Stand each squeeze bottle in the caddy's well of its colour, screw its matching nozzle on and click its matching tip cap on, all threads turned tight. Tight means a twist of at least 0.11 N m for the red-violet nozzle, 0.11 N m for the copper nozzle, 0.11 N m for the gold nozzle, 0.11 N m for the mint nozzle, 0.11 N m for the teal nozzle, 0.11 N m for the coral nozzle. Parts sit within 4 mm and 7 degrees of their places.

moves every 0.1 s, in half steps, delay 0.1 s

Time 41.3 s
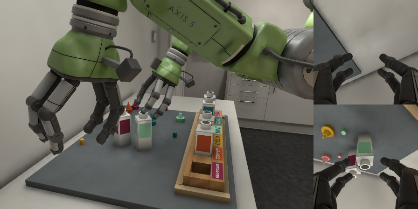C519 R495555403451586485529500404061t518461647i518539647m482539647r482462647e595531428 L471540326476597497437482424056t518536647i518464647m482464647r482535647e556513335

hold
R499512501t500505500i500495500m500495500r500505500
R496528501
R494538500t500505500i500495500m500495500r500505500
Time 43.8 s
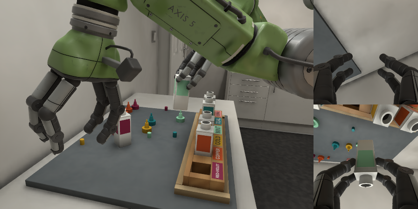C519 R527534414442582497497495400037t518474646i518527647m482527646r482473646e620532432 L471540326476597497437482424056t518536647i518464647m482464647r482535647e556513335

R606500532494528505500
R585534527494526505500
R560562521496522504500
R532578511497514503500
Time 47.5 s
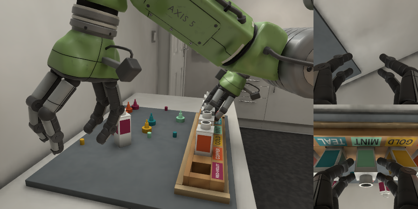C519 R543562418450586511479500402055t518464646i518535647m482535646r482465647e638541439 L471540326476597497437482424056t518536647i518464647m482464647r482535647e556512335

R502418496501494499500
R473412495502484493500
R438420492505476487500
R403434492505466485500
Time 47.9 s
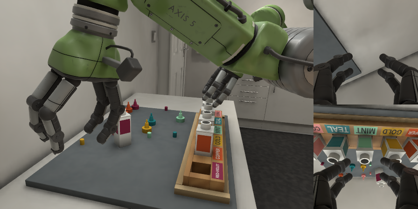C519 R540546417452587508486502401062t518461646i518539647m482539646r482461646e626533434 L471540326476597497437482424056t518536647i518464647m482464647r482535647e556512335

R380450492505460482500
R369466491503458483500
R366478491502456485500
R367492490502456487500
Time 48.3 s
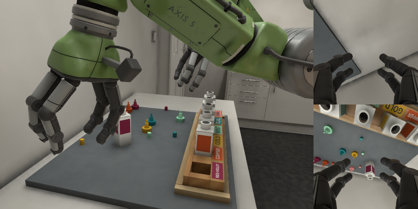C519 R515537415464593499515505401062t518461646i518539647m482539646r482461646e597519429 L471540326476597497437482424056t518536647i518464647m482464647r482535647e556512335

R366504488499456490500
R370524487497458491500
R382542487496460493500
R411560487497470497500
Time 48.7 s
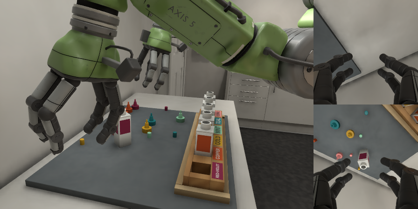C519 R491538412474596491542503409062t518461646i518539647m482539646r482461646e577510428 L471540326476597497438482424056t518536647i518464647m482464647r482535647e556512335

R447570487497482500500
R475562491
R492542494
R499522496500500503500
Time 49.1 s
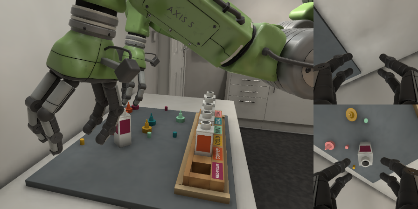C519 R476552409479597486555500416062t518461646i518539647m482539646r482461646e565508428 L471540326476597497437482424056t518536647i518464647m482464647r482535647e556512335

hold
R503502500
hold
R503502500t500503500i500497500m500497500r500503500
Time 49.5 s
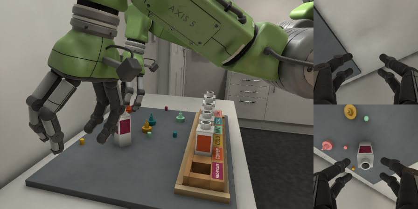C519 R476554409479597486555500417062t518461646i518539647m482539646r482461646e565508427 L471540326476597497437482424056t518536647i518464647m482464647r482535647e556512335

R503514500t500505500i500495500m500495500r500505500
R501528501
R500538500t500505500i500495500m500495500r500505500
R500540500t500505500i500495500m500495500r500505500
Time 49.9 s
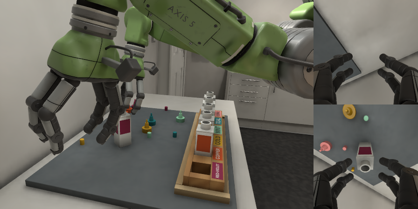C519 R476557409479597486555500417054t518465646i518535647m482535646r482465646e565510427 L471540326476597497437482424056t518536647i518464647m482464647r482535647e556512335

R501532499t500505500i500495500m500495500r500505500
R501522501t500505500i500495500m500495500r500505500e500500500
R501510501t500505500i500495500m500495500r500505500
Rt500505500i500495500m500495500r500505500
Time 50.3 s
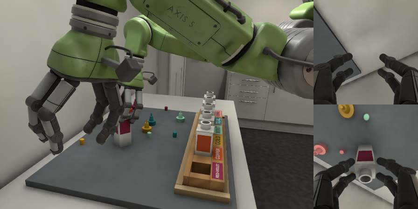C519 R475564408479597486555500417043t518471646i518530647m482530646r482470647e566512427 L471540326476597497437482424056t518536647i518464647m482464647r482535647e556512335

Rt500502500i500499500m500495500r500505500
Rt500502499i500496499m500497499r500503499
Rt500506499i500491498m500492498r500508498
Rt500509497i500485496m500487496r500513496
R504496502r500514496
R504484502
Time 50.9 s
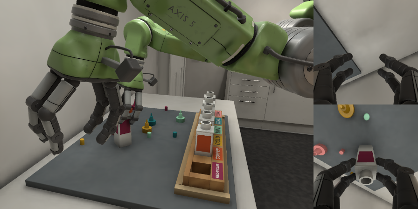C519 R475565408478597486555500417038t518474646i518527647m482527646r482473646e566511427 L471540326476597497437482424056t518536647i518464647m482464647r482535647e556512335

R507468499r500513497
R525454482499492501500
R548446463500482503500
R573446443498472504500
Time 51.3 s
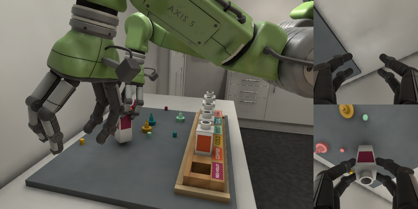C519 R478558406478596485558500419037t518474646i518527646m482527646r482474646e569512426 L471540326476597497437482424056t518536647i518464647m482464647r482535647e556512335

R592450428500464506500
R603460420498460507500
R606468415498458507500
R608476413497458506500
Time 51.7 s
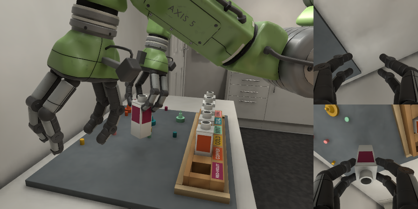C519 R494549393478595480574503433037t518474646i518527646m482527646r482474646e579515423 L471540326476597497437482424056t518536647i518464647m482464647r482535647e556512335

R606482415498458507500
R605490416498458507500
R602500419498460507500
R587514432498466507500
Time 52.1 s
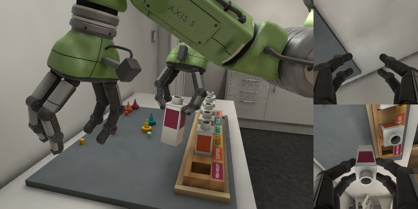C519 R516545375479594473590508457037t518474646i518527646m482527646r482474646e593520419 L471540326476597497437482424056t518536647i518464647m482464647r482535647e556512335

R565524450498472507500
R538530473498484504500e525518501
R516528491e514510506
R504518499499498499500
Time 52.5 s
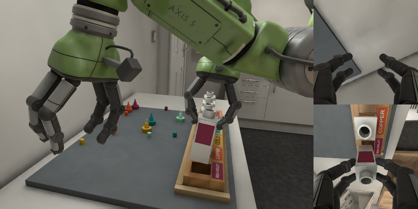C519 R530550363480593468596512475037t518474646i518527646m482527646r482474646e603525419 L471540326476597497437482424056t518536647i518464647m482464647r482535647e556512335

hold
hold
hold
hold
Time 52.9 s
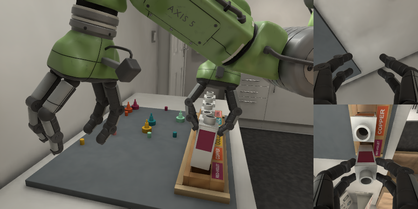C519 R530552363481593468596511476037t518474646i518527646m482527646r482474646e603526419 L471540326476597497437482424056t518536647i518464647m482464647r482535647e556512335

hold
R503506503
R503514503
R508512506
R512506508499500499500
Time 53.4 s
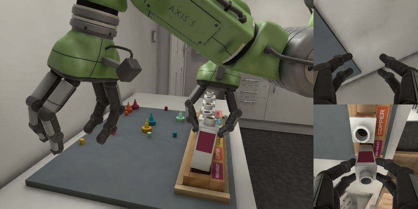C519 R530554363481593468596511476037t518474646i518527646m482527646r482474646e603526419 L471540326476597497437482424056t518536647i518464647m482464647r482535647e556512335

R506506503503500492500
R492510497509500486500
R482518489511500482500
R481526488511500482500
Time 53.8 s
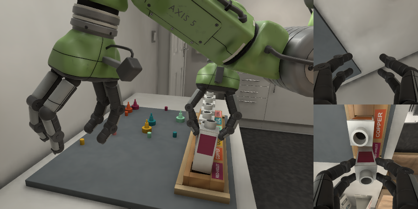C519 R530555363486594470597507476037t518474646i518527646m482527646r482473646e601525418 L471540326476597497437482424056t518536647i518464647m482464647r482535647e556512335

R489526494506500489500
R499522499
R504516502500500500500
R504508502
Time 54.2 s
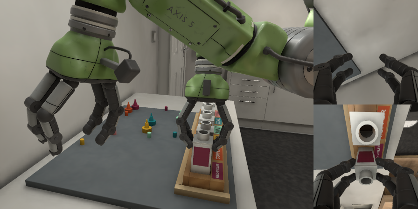C519 R527562362494597475597500477037t518474646i518527646m482527646r482473646e595523415 L471540326476597497437482424056t518536647i518464647m482464647r482535647e556512335

R503504503
hold
hold
hold
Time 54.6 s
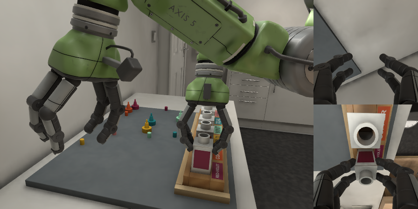C519 R527563362494597475597500477037t518474646i518527646m482527646r482473646e595523415 L471540326476597497437482424056t518536647i518464647m482464647r482535647e556512335

R501498501500498500500t500506499i500490498m500491498r500510498
Rt500502499i500497499m500497499r500503499
R504500502500496500500t500499500i500501500m500501500r500499500
R504500502t500499500i500501500m500501500r500499500
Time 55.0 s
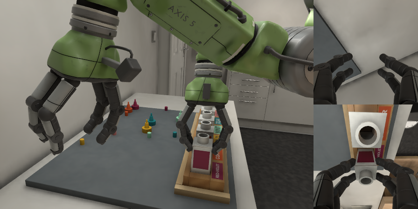C519 R527563362495597475597500478038t518473646i518527647m482527646r482473646e595523415 L471540326476597497437482424056t518536647i518464647m482464647r482535647e556512335

R501498501500496500500t500498500i500502500m500502500r500498500
R501496501t500498500i500502500m500502500r500498500
R503486503t500494500i500506500m500506500r500494500
R503472503t500494500i500506500m500506500r500493500
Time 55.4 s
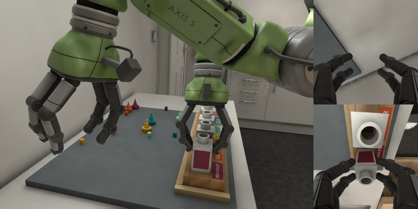C519 R527563362495597475598499480042t518471646i518530647m482529646r482471646e595523415 L471540326476597497437482424056t518536647i518464647m482464647r482535647e556512335

R503452506499498501500t500495500
R500440511501496501500t500497500i500503500m500503500
R489444535504490502500
R475458559507484502500
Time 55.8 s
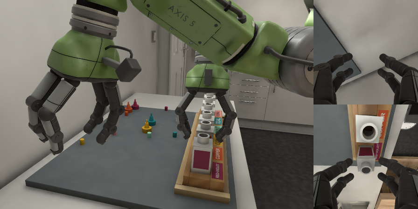C519 R527554363495597475598500481054t518465646i518535647m482535646r482465646e594519415 L471540326476597497437482424056t518536647i518464647m482464647r482535647e556512335

R460478586510476505500
R451494603513472505500
R448506611513470505500
R447512610513470505500
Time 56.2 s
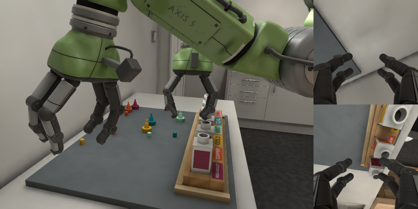C519 R518549382497598481600503500055t518465646i518536647m482535646r482464646e588511421 L471540326476597497437482424056t518536647i518464647m482464647r482535647e556512335

R450522607514470503500
R450528607514468503500
R450534607513468502500
R448538606513470502500
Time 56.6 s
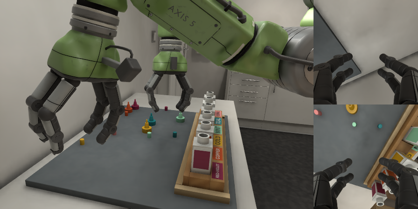C519 R508553402498599488598504520055t518465646i518536647m482535646r482464646e583509425 L471540326476597497437482424056t518536647i518464647m482464647r482535647e556512335

R450544602513470502500
R453550596511472503500
R463552578510476502500
R474552557507482502500
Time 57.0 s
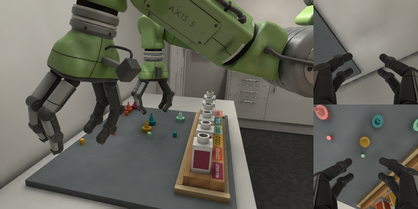C519 R497563424500600496591502541055t518465646i518536647m482535646r482464646e574507432 L471540326476597497437482424056t518536647i518464647m482464647r482535647e556512335

R488542531
R498532510
R503516500501500501500
hold
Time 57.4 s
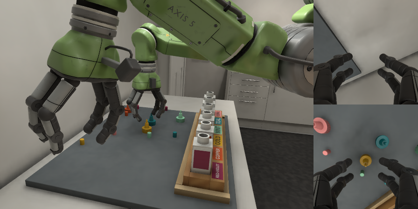C519 R493572432500600499588500548055t518465646i518536647m482535646r482464646e571509434 L471540326476597497437482424056t518536647i518464647m482464647r482535647e556512335

hold
hold
R501502501t500504500i500495500m500496500r500505500
hold
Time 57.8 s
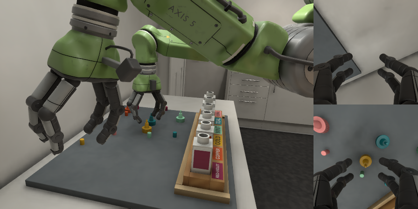C519 R493572431500600500588500548055t518465646i518536647m482535646r482464646e571509434 L471540326476597497437482424056t518536647i518464647m482464647r482535647e556512335

R503502503t500504500i500495500m500496500
R504502502t500504500i500495500m500496500r500505500
R503504500t500504500i500495500m500496500r500505500
R503506500t500504500i500495500m500496500r500505500
